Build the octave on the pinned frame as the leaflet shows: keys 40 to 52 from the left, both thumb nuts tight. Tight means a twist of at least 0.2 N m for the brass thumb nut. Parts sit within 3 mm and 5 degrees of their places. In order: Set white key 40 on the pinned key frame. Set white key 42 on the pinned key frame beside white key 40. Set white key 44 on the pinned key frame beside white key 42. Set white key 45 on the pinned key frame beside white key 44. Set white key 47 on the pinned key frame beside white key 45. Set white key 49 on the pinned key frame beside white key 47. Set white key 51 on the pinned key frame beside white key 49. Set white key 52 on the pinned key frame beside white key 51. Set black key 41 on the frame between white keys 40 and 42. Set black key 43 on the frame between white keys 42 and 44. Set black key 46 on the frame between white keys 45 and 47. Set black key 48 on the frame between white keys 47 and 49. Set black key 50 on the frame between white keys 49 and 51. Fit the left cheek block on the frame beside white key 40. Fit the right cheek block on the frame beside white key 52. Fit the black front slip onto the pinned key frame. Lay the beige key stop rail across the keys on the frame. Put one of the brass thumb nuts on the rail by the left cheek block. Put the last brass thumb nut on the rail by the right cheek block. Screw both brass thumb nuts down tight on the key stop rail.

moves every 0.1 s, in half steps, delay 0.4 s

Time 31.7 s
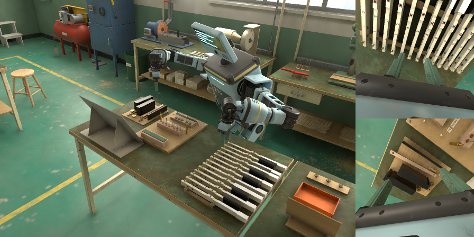C530 R465706713500600500509500400110e489667785 L569717558501600501440501420038e643675559

hold
L498500498
L492506485
L484514463
L468526430502500500500
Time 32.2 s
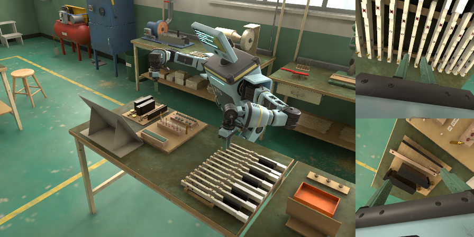C530 R465706713500600500510500400110e489668785 L570723555501600500435501424026e646676559

L454534404
L447542386
L446544382e419504487
L449548389500500502500
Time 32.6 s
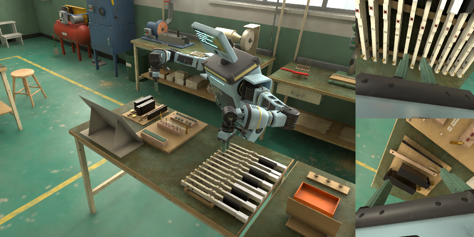C530 R465706713500600500510500400110e489668785 L568725550501600500435501424026e644676559

L453546401
L468552432
L482548463
L494530485
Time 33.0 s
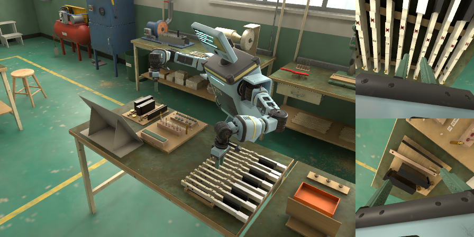C530 R465706713500600500510500400110e489668785 L557734526501600501435502424026e629678556

L499510496
hold
hold
L500508500
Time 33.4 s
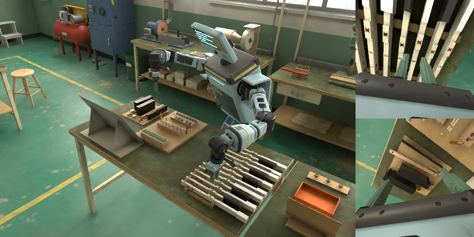C530 R465706713500600500510500400110e489668785 L551744513501600501435501424026e615681555

L500516498
L500528498
L500534500
L500530500498500500500
L500520500
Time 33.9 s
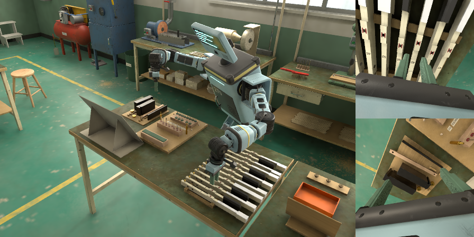C530 R465706713500600500510500400110e489668785 L551745513500600501435501424026e614682555

L500510500
L500504500500500500474
L500500500
hold
